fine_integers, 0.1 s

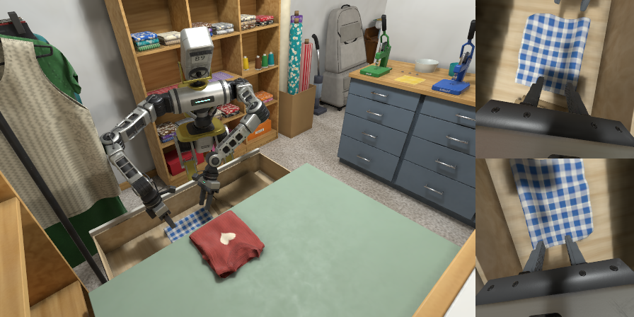R 533 -289 702, 9 28 -96, 94 30 18, 40. L 483 -131 695, 30 -39 -87, -94 -29 -19, 43. Base. Camera 1349 -228 1523, -78 24 -57, 34 94 -7
53336,-28903,70242,-17598,-24606,-4292,3990,48260,-13111,69523,23074,-17805,7498,4280,0,0,0

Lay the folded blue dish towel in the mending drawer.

53215,-28822,72136,-17939,-24967,-3931,3990,48092,-13015,71802,23111,-17881,7625,4280,3,2,0
